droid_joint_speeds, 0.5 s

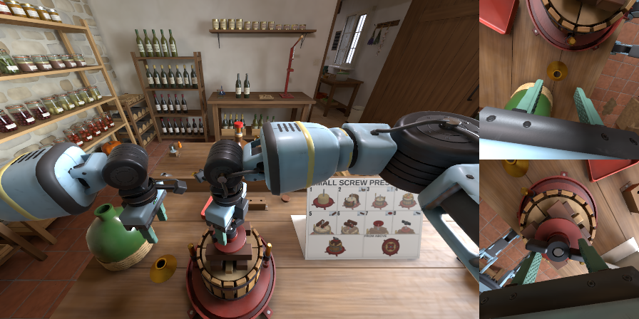R joints 123 9 -100 99 -79 80 23, 412 27 254, 1 0 -100, 91 -41 1, 65. L joints 109 51 -88 119 91 -92 -22, 420 222 241, 0 1 -100, -100 0 0, 55. Torso joints 461. Base. Camera 167 0 637, 83 0 -56, 0 -100 0

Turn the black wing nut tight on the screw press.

[0.02, 0.00, -0.02, 0.01, 0.01, -0.03, 0.57, 0.41, 0.00, 0.00, 0.00, 0.00, 0.00, 0.00, 0.00, 0.50, 0.000, 0.000, 0.000, 0.000]
